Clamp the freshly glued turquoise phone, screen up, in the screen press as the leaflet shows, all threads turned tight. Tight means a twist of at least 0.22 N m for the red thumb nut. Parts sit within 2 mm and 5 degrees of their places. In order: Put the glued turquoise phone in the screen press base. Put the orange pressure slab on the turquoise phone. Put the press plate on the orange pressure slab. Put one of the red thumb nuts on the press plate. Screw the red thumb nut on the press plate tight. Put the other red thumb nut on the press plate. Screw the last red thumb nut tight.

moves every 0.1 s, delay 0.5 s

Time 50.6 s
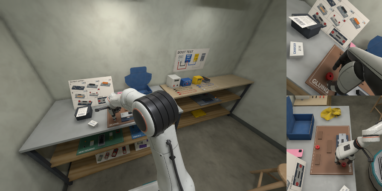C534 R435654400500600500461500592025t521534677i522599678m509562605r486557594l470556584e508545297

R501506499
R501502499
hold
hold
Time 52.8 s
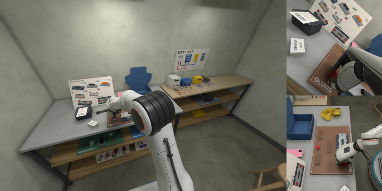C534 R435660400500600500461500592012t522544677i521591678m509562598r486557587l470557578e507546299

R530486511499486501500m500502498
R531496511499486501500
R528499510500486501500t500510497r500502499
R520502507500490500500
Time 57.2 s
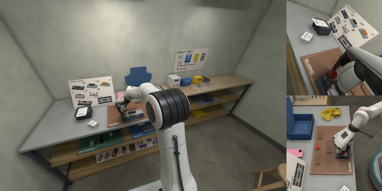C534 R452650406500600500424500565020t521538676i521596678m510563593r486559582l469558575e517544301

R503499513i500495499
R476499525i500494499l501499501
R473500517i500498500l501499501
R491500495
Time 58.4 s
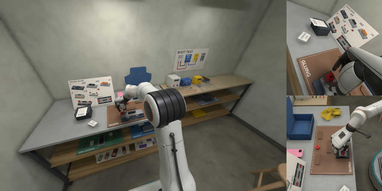C534 R449649408500600500424500565029t516529677i522596678m509562605r486557593l470555584e515546303

R503500517t496496500
R509500521i499497499
R517499516500500500500
R521499509
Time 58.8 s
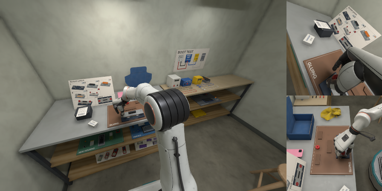C534 R452649400500600500424500565018t525541676i522597678m509562605r486557593l470555584e518542296

R503499514i499494500
R477500525
R474501517i500498500
R490500495i500501500
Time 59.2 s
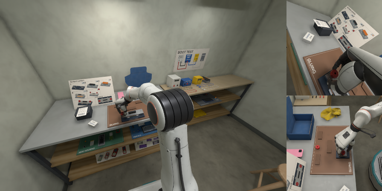C534 R454649406500600500424500565022t521537676i522599678m509562605r486557593l470555584e518544301

R497497481t503503500
R491498479t506503501i500501500
R483499487
R479499495t509508500
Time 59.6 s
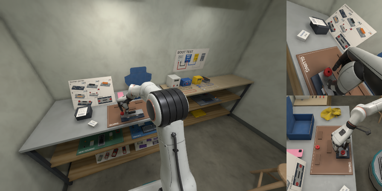C534 R453649413500600500424500565020t521537676i521595678m509562605r486557593l470555584e516547306

R497500487t507513498
R527499470t503515498
R530498475t499505499
R511498500t497498500
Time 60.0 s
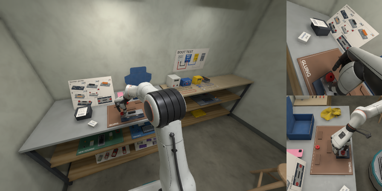C534 R449649409500600500424500564027t516531677i521595678m509562605r486557593l470555584e515546303

R503501518t497496500
R509500521t497497500i499497499
R517499516
R521499509t499499500
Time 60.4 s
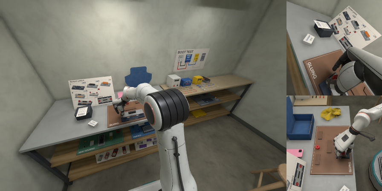C534 R452649400500600500424500565018t526541676i522597678m509562605r486557593l470555584e519542295

R504499514i500495499
R476500525i500494499
R474501517i500498500m500500501
R491500495i500501500
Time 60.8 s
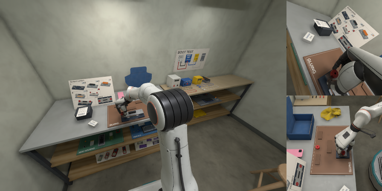C534 R454649405500600500424500564022t522538676i522599679m509562605r486557593l470555584e518544300

R497497482t503504500
R491498479t505503500i500501500
R483499486t508505500
R478499495t509508499
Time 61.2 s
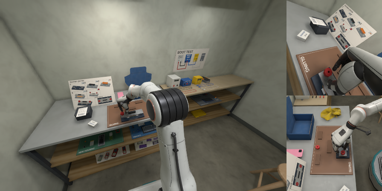C534 R453649413500600500424500565021t521537676i521595678m509562605r486557593l470555584e516547306

R497500487t507513498
R527499470t502514498
R530497476t499505499
R511498500t497498500l500500501
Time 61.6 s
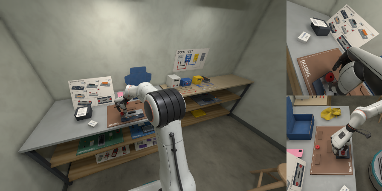C534 R449649408500600500424500564028t516530677i522596678m509562606r486557593l470555584e515546303

R503501517t497496501
R509500522i499497500
R517499516
R521500509i499495500
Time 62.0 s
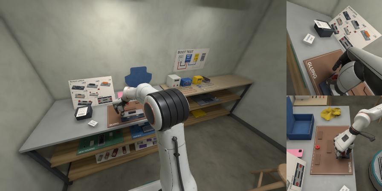C534 R452649400500600500424500565018t525541676i522597678m509562606r486557593l470555584e519542296

R504499514t499500500
R476500526i500493499
R473501518i500498499
R491500495i500501500
